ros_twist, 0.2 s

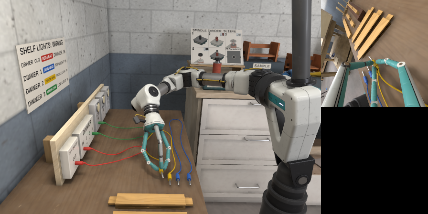R 519 63 47, -18 72 -67, 16 -66 -74, 11, tips 0 -10 198, 12 5 199, -11 5 199. Base. Camera 542 757 529, -2 -94 -35, -100 1 3

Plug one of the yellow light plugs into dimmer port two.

twist: {linear: {x: 0.000, y: 0.000, z: 0.015}, angular: {x: 0.00, y: 0.00, z: 0.00}}
gripper: {position: 0.000}
thumb: {thumb_x: 0.000, thumb_y: 0.000, thumb_z: 0.000}
index: {index_x: 0.000, index_y: 0.000, index_z: 0.000}
middle: {middle_x: 0.000, middle_y: 0.000, middle_z: 0.000}
cmd_vel: {linear: {x: 0.000, y: 0.000}, angular: {z: 0.00}}
